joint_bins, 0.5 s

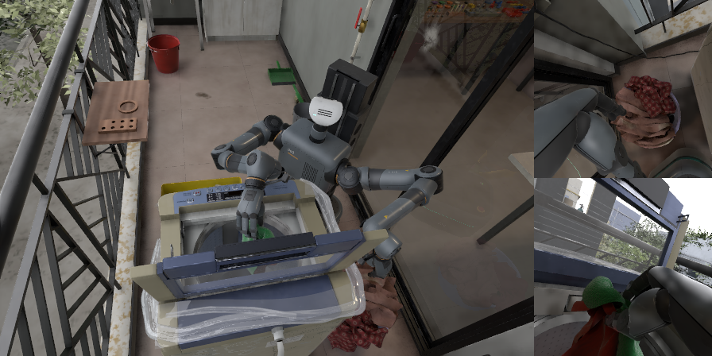R joints 87 25 -39 94 42 -79 63, 614 135 916, 32 42 -85, 87 22 44, 7, tips 29 34 124, 25 63 126, 6 52 118, -13 46 114. L joints 61 132 -54 125 119 -100 94, 325 450 702, -28 -51 -81, -2 -84 54, 90, tips 17 8 123, 28 -97 126, 6 -101 125, -17 -101 121. Torso joints 226. Base. Camera 999 416 1770, -52 -36 -77, -65 76 9

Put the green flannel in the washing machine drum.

128 128 128 128 128 128 128 81 124 102 133 130 141 131 128 139 134 127 135 132 128 128 128 128 128 128 128 240 128 128 128 128 128 128 128 128 128 128 128 128 128 128 128 128
